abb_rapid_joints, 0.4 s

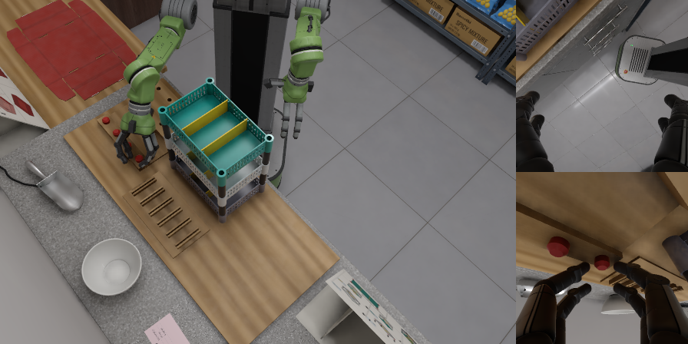R joints 7 -20 49 75 156 82 67, 581 -258 57, 57 -7 -82, 13 99 0, 33, tips 19 -24 147, 18 25 147, -18 25 146, -18 -25 147. L joints -3 -44 82 78 70 -154 78, 388 166 131, 1 -7 -100, -99 -15 0, 126, tips 18 91 135, 18 -91 135, -18 -92 135, -18 91 135. Torso joints 837. Base. Camera 1185 105 1184, -48 0 -88, -12 99 6
T_ROB_R: MoveAbsJ [6.8,-20.3,49.3,74.9,156.4,81.7,67.1], vmax, fine, tool0;
T_ROB_R: g_MoveTo 33.1;
T_ROB_R: Set_thumb [18.5,-24.4,146.9];
T_ROB_R: Set_index [18.4,24.7,146.5];
T_ROB_R: Set_middle [-18.4,24.8,146.2];
T_ROB_R: Set_ring [-18.4,-24.7,146.9];
T_ROB_L: MoveAbsJ [-2.5,-43.9,81.5,78.3,70.1,-154.4,78.4], vmax, fine, tool0;
T_ROB_L: g_MoveTo 126.1;
T_ROB_L: Set_thumb [18.4,91.5,135.0];
T_ROB_L: Set_index [18.4,-91.4,135.0];
T_ROB_L: Set_middle [-18.4,-91.6,135.2];
T_ROB_L: Set_ring [-18.4,91.2,135.2];
Set_torso [837.1];
Set_base [0.0,0.0,0.0];

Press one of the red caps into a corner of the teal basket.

T_ROB_R: MoveAbsJ [6.7,-20.0,48.6,74.5,156.7,80.8,67.4], vmax, fine, tool0;
T_ROB_R: g_MoveTo 31.9;
T_ROB_R: Set_thumb [18.5,-22.8,146.8];
T_ROB_R: Set_index [18.4,23.6,146.9];
T_ROB_R: Set_middle [-18.4,23.9,146.7];
T_ROB_R: Set_ring [-18.4,-22.7,146.9];
T_ROB_L: MoveAbsJ [-2.5,-43.7,81.5,78.1,70.0,-154.4,78.5], vmax, fine, tool0;
T_ROB_L: Set_index [18.4,-91.4,135.3];
T_ROB_L: Set_middle [-18.4,-91.0,134.6];
T_ROB_L: Set_ring [-18.4,91.2,134.9];
